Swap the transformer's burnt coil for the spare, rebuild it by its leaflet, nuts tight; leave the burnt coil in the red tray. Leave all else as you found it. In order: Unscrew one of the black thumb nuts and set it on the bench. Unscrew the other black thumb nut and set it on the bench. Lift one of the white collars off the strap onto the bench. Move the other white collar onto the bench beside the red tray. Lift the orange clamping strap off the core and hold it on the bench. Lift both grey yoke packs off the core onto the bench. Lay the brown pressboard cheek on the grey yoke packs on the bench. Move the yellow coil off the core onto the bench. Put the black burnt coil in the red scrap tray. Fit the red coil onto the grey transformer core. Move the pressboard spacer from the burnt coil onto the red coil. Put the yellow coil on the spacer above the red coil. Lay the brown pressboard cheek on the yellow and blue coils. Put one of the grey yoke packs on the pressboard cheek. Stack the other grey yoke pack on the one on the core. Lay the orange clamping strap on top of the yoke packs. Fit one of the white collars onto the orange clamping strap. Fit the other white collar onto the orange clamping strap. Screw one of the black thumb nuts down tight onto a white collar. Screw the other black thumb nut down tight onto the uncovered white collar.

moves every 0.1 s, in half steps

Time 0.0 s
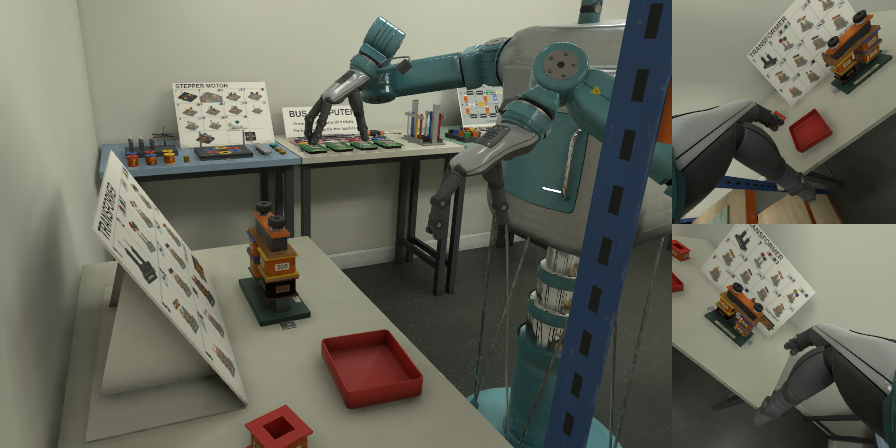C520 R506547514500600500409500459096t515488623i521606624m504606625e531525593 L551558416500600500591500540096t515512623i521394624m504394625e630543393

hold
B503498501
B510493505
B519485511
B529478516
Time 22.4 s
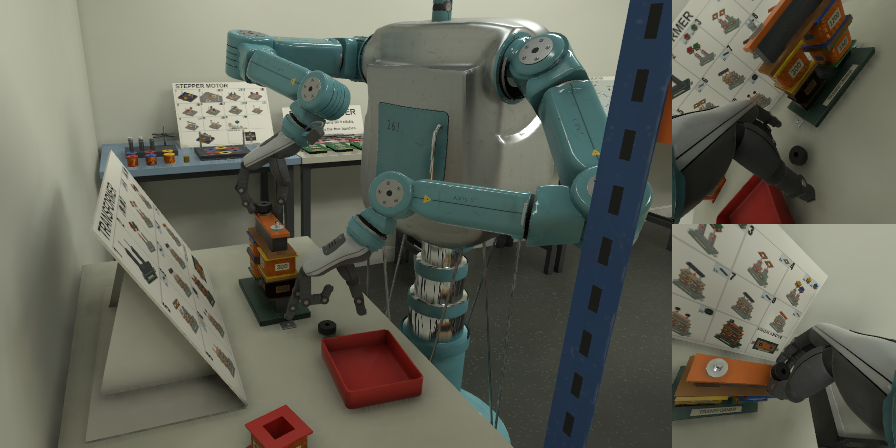C520 R473570467500600500401500515028t515525624i521568625m504568626e459507523 L501602431501600500599499513072t515512623i515394624m506456575e593550407

Rt500504500i500501500
R502500500500478500500t500504500e492486511
R502500500500436500500t500505499i500496499m500497499e476470538
R500500502500406500500t501515495i499486496m500492497
R501500504500396500500t502526490i499480494m500488496
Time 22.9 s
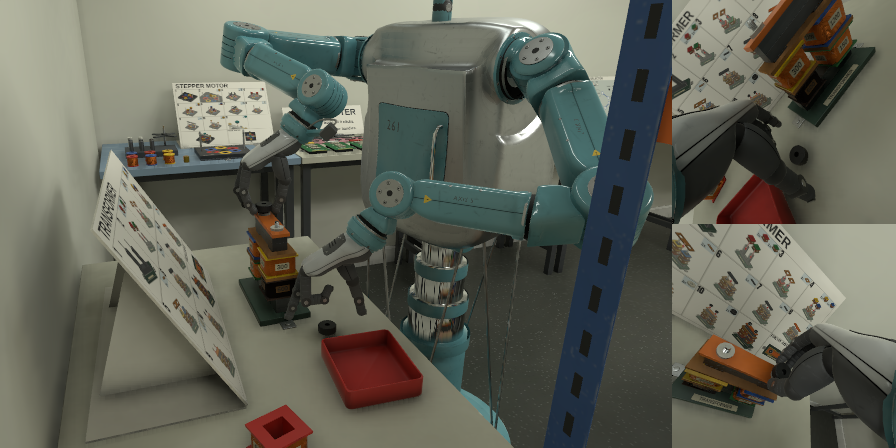C520 R473570467500600500403500477023t517529624i521566625m504567625e455503530 L501602431501600500599499513072t515512623i515394624m506456575e593550407

R501500504500394500500t501529488i499481493m501487495 L500500502
R498498502500392500500i499481494
R499498504500392500500t500515496i500491498m501494498
R497500505500392498500t500499500i500501500m499500500e480488580
R496498503500416498500t500499500i500502500m500501500
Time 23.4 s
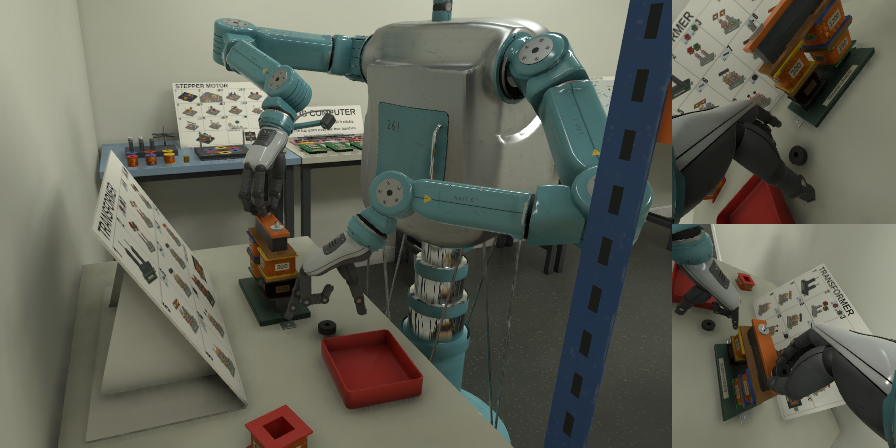C520 R473570468500600501464500407022t518529624i521566625m504567625e447501552 L501602431501600500599499513072t515512623i515394624m506456575e593550407

R496498501498458500500t499498500i500502500m500502500
Rt499498500i500502500m500502500
Rt499498500i500502500m500503500
Rt498492500i500507500m500507500
Rt498492500i500506500
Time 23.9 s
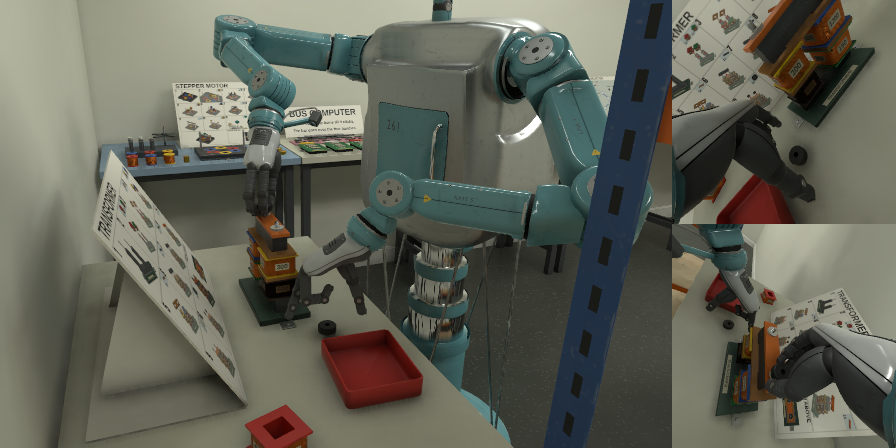C520 R473570468500600500482500402031t517525624i521570625m504571625e446500555 L501602431501600500599499513072t515512623i515394624m506456575e593550407

R497498494500504498500
R494496485500510500500t499497500
R483496481502514500500t499499500
R469496481502516500500
R464498477500516500500
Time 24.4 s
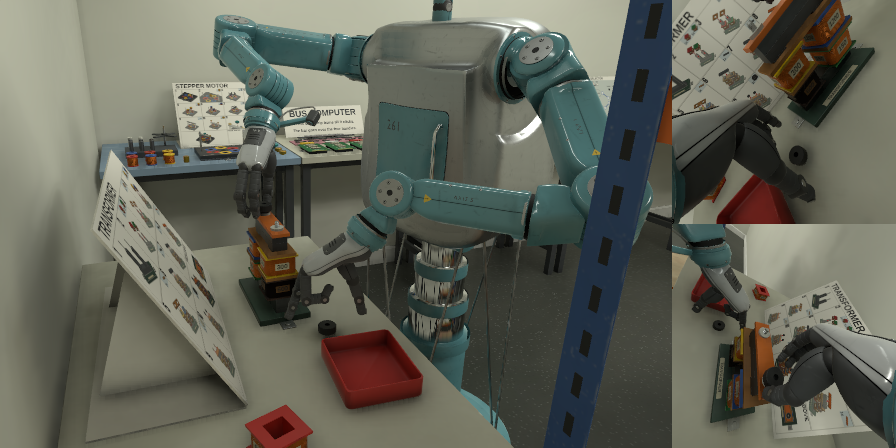C520 R470569465501600501473501404047t517514625i521575625m504575625e447500553 L501602431501600500599499513072t515512623i515394624m506456575e593550407

R469498469498516500500t498505500i500501500
R488498461498516500500t499508500
R509498458500516500500t502509500
R528500471500516500500t505508500
R539500494500516500500t507506500e511498468
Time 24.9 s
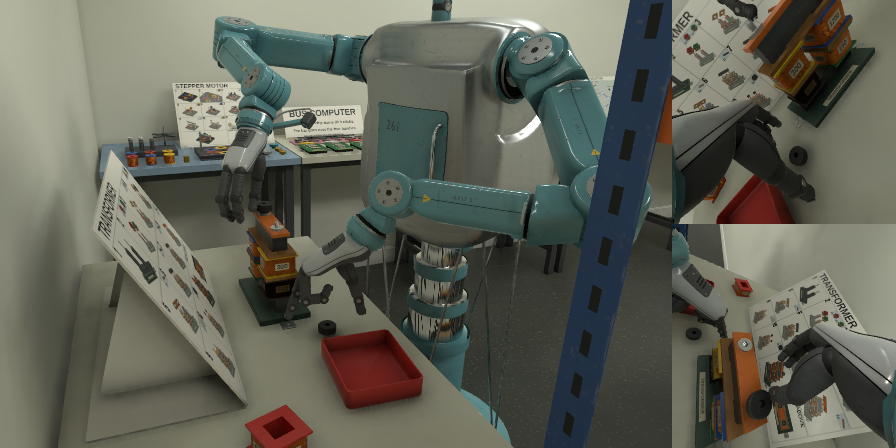C520 R467569457500600500460500409038t510522624i521576625m504575625e449501545 L501602431501600500599499513072t515512623i515394624m506456575e592550407

R539502516500518500500t507500500e506494485
R528502534500518500500t506496501
R509504541500516500500t503492501
R489504542500516500500t500490501
R471504533500516500500t496490501
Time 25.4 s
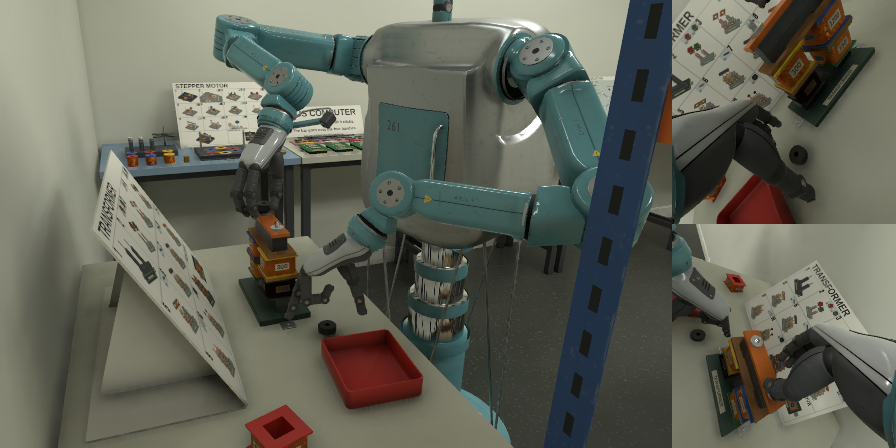C520 R472568463501600500447500416038t523523624i521576625m504575625e448500546 L501602431501600500599499513072t515512623i515394624m506456575e593550407

R458502519500516502500t492492501
R454502501502516502500t490497500
R459502482500518502500t490503500
R475500468500516500500t494508499
R495500458500516500500t499511499e517496453
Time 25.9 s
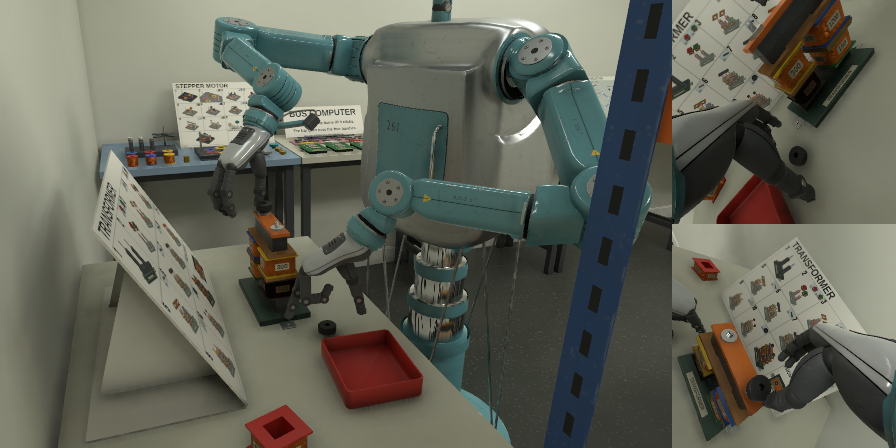C520 R463569463500600500435500424051t509510624i521576625m504575625e448501546 L501602431501600500599499513072t515512623i515394624m506456575e592550407

R517498465500516500500t503511500
R538498482498516500500t508509500
R544502507500516500500t509503501
R539504526500516500500t509496501
R522504539500518500500t506490502
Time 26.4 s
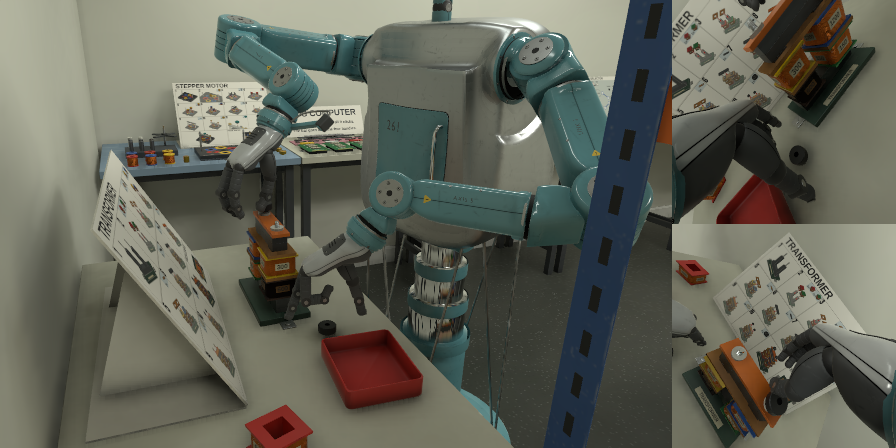C520 R470568460500600500425500434030t517531622i521576625m504575625e451500538 L501602431501600500599499513072t515512623i515394624m506456575e593550407

R503504544500518500500t501486502
R482504541502516500500t497486502
R464504530502516502500t492489501
R456502513502516502500t490496500
R456502493500516500500t491503500e502496498
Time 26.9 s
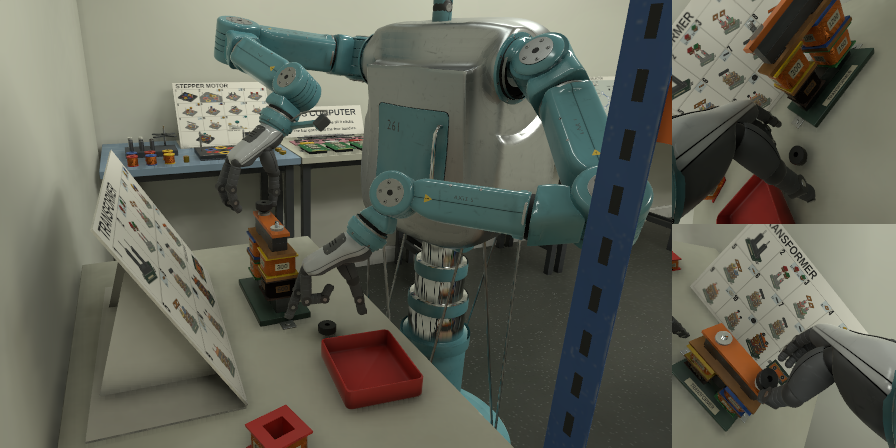C520 R466568468500600500416500446053t518508625i521576625m504575625e450501542 L501602431501600500599499513072t515512623i515394624m506456575e593550407

R468500475500516500500t494508500
R484498462500516500500t499511500
R506498463498518500500t505513500
R530500473498518500500t510510500
R545502493500516500500t511504500
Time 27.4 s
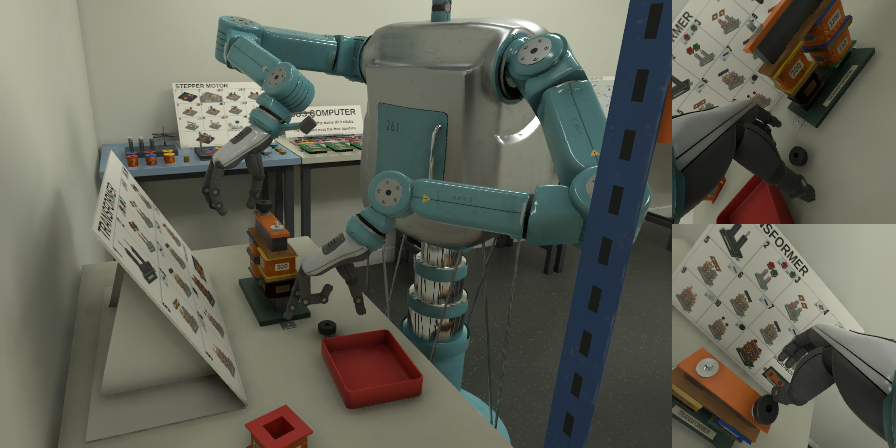C520 R463568461500600500409500459035t508526623i521576625m504575625e453501535 L501602431501600500599499513072t515512623i515394624m506456575e592550407

R545504515500516500500t510496501
R531504531500516500500t506490502
R515504544502516500500t501487502
R495504543502516502500t496488502
R476502538502518502500t492491501
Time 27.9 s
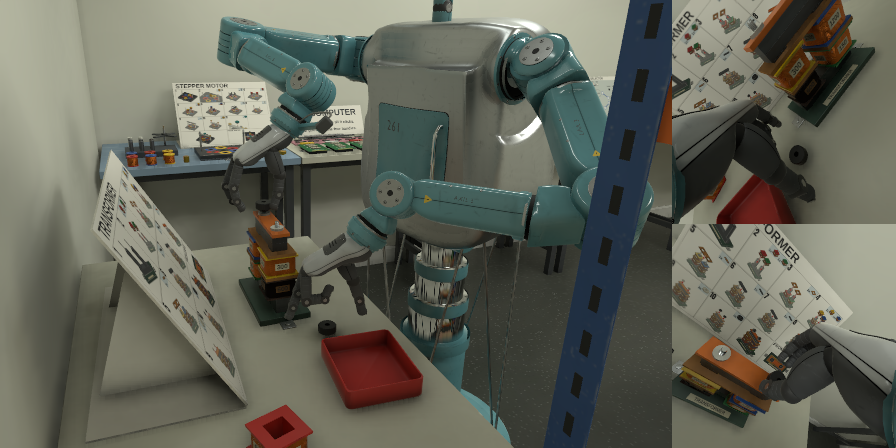C520 R469568467500600500404500473044t524516624i521576625m504575625e453502533 L501602431501600500599499513072t515512623i515394624m506456575e593550407

R461502524500518500500t491497500e491496520
R454502505500516500500t490503500
R459500484500516500500t493509500
R475500468500516502500t499513500
R484500464500516502500t505513500
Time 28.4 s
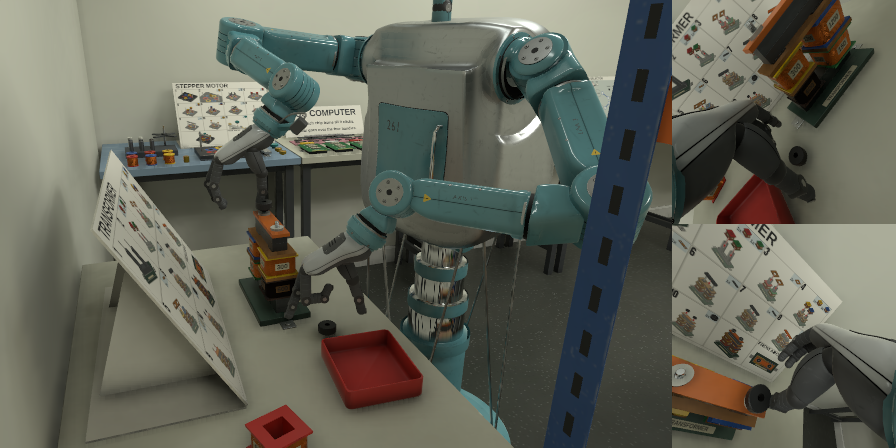C520 R460568468500600500401500487048t504513624i521576625m504575625e453502534 L501602432501600500599499513072t515512623i515394624m506456575e592550407

R487500472500518500500t511509500
R490502487500514500500t510503500
Rt505500500
R496500501t501497500
hold
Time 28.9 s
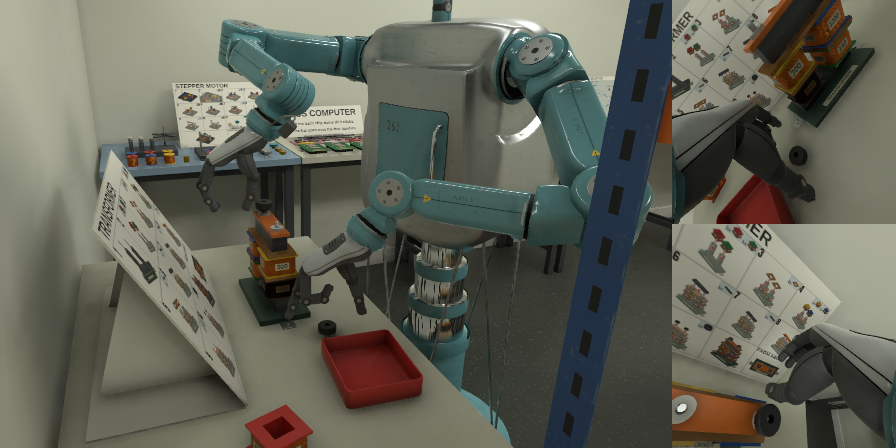C520 R458568464500600500400500496040t516521624i521576625m504575625e455503530 L501602431501600500599499513072t515512623i515394624m506456575e593550407

hold
hold
hold
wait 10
R507500505
R515500506
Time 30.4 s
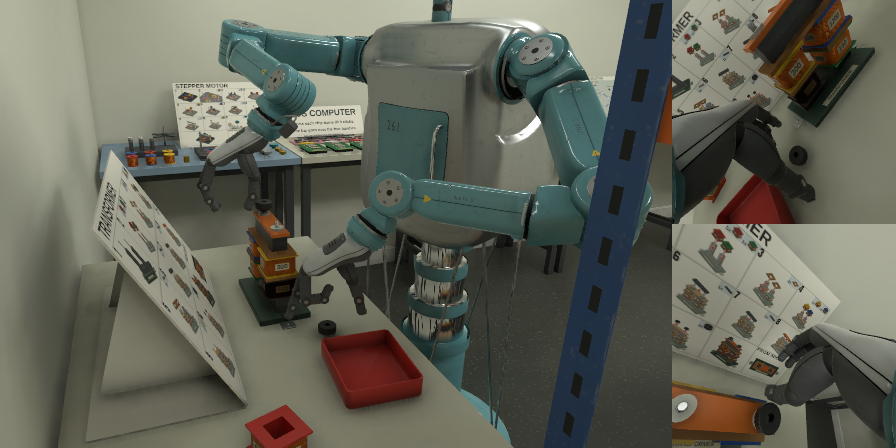C520 R459568465500600500400500496042t515519624i521576625m504575625e455503530 L501602431501600500599499513072t515512623i515394624m506456575e593550407

R528500498
R537500490
R544500495t499496501
R544502507t498492502e510494486
R534502525t496489502
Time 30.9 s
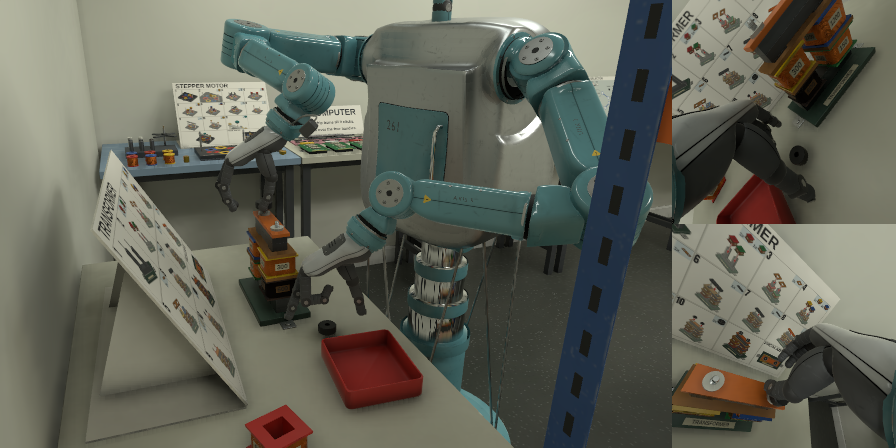C520 R468568464500600500400500496039t520522624i521576625m504575625e457503527 L501602431501600500599499513072t515512623i515394624m506456575e593550407

R518502536t494490501
R496502539t492493500
R481502533
R469500519t496502499
R464500504t498504499
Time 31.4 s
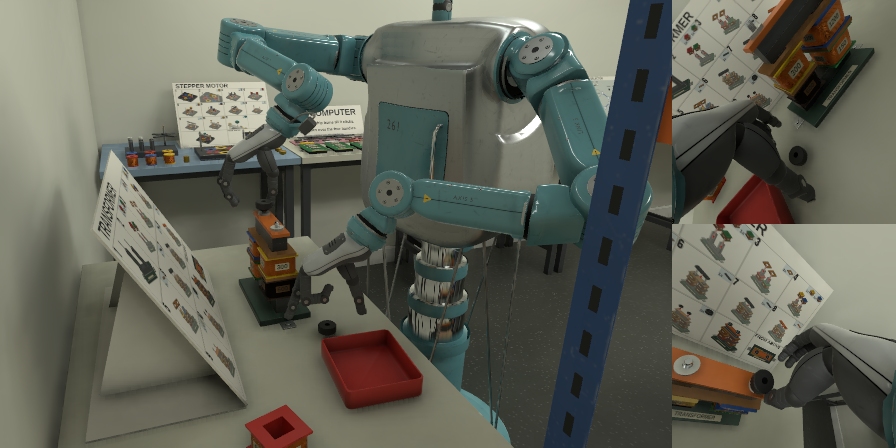C520 R465568472500600500400500496049t511512624i521576625m504575625e454502533 L501602431501600500599499513072t515512623i515394624m506456575e593550407

R463500486t500505500
R471500472t503506500
R492500461t506506500
R516500459t508504500
R536500470t509500501
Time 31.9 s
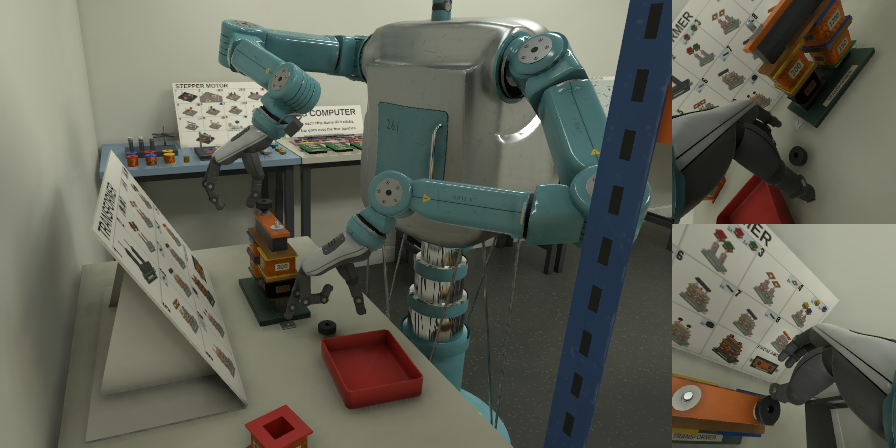C520 R461567464500600500400500495036t513525623i521576625m504575625e455503530 L501602431501600500599499513072t515512623i515394624m506456575e592550407

R544502487t507495501e516498473
R542502509t503493501e508498487
R532500523t499493501e500496500
R516500534t497495501e492498513
R502502536t495498500e487496522
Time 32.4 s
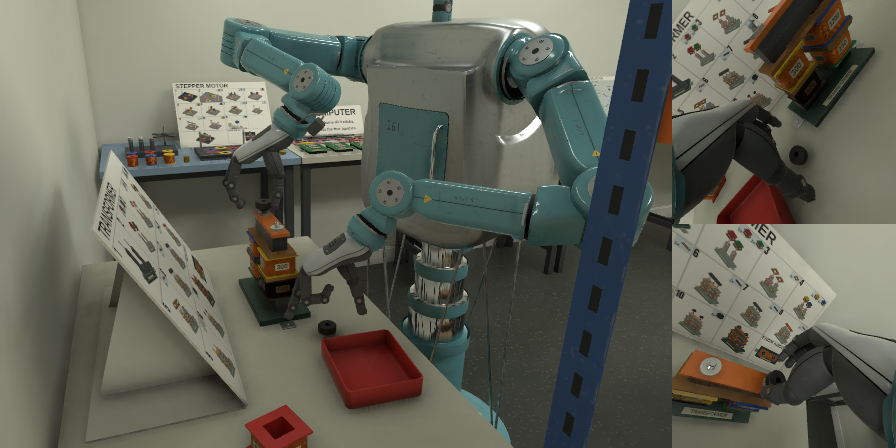C520 R469567468500600500400500496046t519514625i521576625m504575625e456502528 L501602431501600500599499513072t515512623i515394624m506456575e593550407

R503502530
R511500516t497501499i500498500m500497500
R519500493t499501500i500496500m500495500
R520498472m500495500
R512500476i500496500m500495500
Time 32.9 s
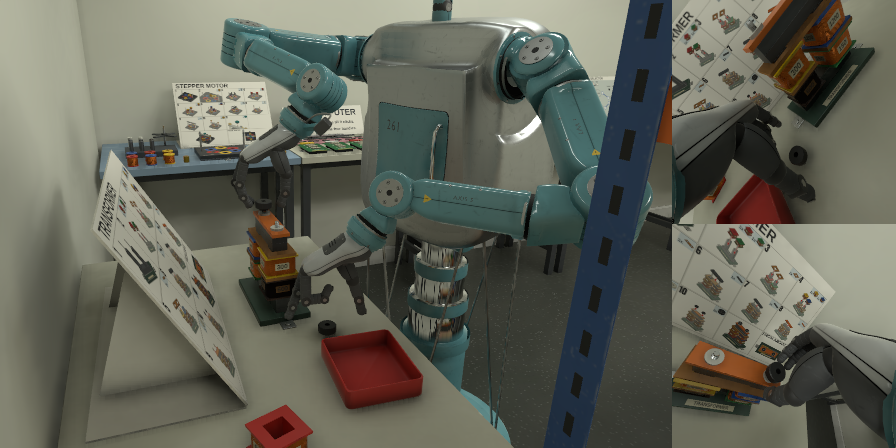C520 R472567468500600500400500496041t515516625i521572625m504571625e457502528 L501602431501600500599499513072t515512623i515394624m506456575e593550407

R504500489i500496500m500495500
Ri500496500m500495500
Ri500496500m500495500
Ri500496501m500495500
R500500500500494500500i500496501m501500500
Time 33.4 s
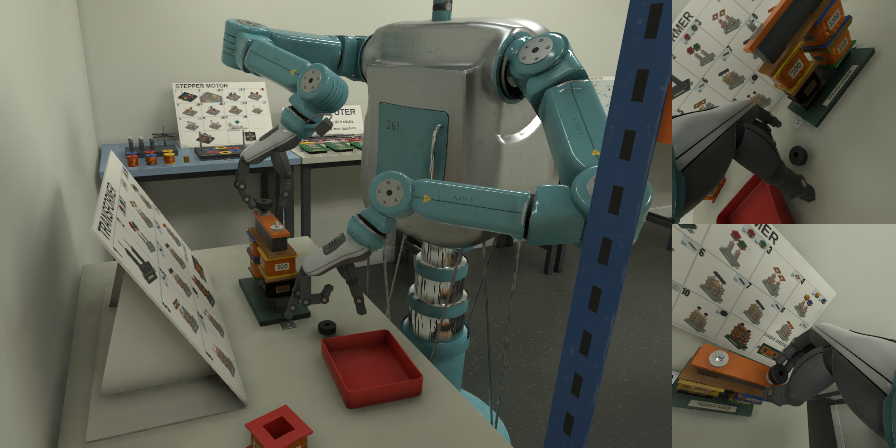C520 R472568467500600500400500495035t515516625i521567626m504565626e457502526 L501602431501600500599499513072t515512623i515394624m506456575e593550407

R502500500500458500500t500504499i500500499m501499499
R502500502500418498500t500509499i500497499m500497499e469478560
R503500504500398498500t501514498i500494498m500494498
R503498504500394500500t501515497i499491497m500493497
R503500504500394500500m500495498e468494590
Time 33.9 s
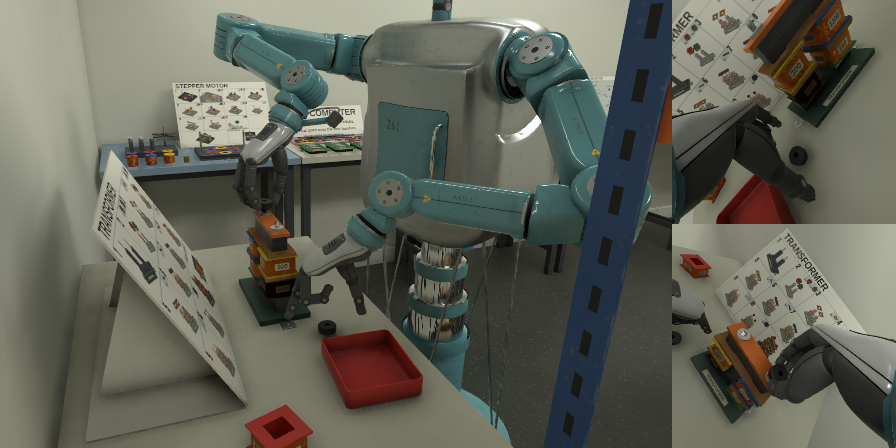C520 R473567468500600501431500428023t516526623i521565625m504564625e450499541 L501602431501600500599499513072t515512623i515394624m506456575e593550407

R502498502500400500500t500511498i499489497m500492498
R500494502498436498500
R500494502498476498500m501492498
Rt500512497i500491498
hold
